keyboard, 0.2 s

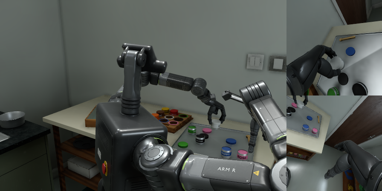R 383 416 783, 0 100 0, 75 0 66, 96, tips 15 -12 123, 21 106 124, 4 106 125, -13 107 122, -28 104 102. L 376 541 1273, 0 100 1, -95 0 -32, 44, tips 15 -16 124, 24 -76 125, 6 -76 126, -10 -43 56, -22 -42 51. Base. Camera 646, 0 29 96, 100 1 0

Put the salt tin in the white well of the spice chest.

L> a28 r2 w34 e2 x14 middle 0 1 -1
